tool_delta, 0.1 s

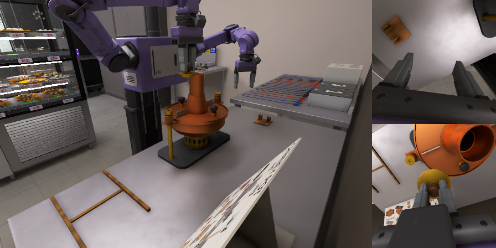R 4 93 665, 0 100 0, 82 0 58, 21. L 293 233 979, 0 100 0, -100 0 -9, 72. Base. Camera 455, -1 41 91, 100 2 0

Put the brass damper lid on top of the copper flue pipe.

R536553468500500500490 L500500500 B500500500
